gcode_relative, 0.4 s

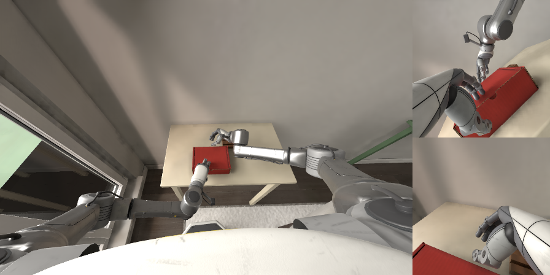R 642 -100 72, -3 58 -82, 100 -2 -5, 26, tips 15 29 134, 25 72 136, 6 71 135, -11 44 71. L 446 -39 73, 48 -16 -87, -82 27 -50, 54, tips 13 -15 134, 26 -87 135, 6 -83 135, -11 -44 71. Base. Head -6 53. Camera 129 -9 799, 60 -6 -80, -10 -99 0

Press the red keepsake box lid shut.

T1 G91 G1 X-4.0 Y-37.2 Z46.3 A0.0 B0.0 C0.0 S45.3
T1 M100 (thumb) -1.0 -9.5 0.1
T1 M100 (index) 0.2 9.0 -0.2
T1 M100 (middle) 0.0 9.9 0.0
T2 G91 G1 X-3.9 Y32.0 Z53.4 A0.0 B0.0 C0.0 S74.5
T2 M100 (thumb) -1.8 9.8 0.1
T2 M100 (index) 0.5 -9.8 0.0
T2 M100 (middle) 0.0 -13.9 0.1
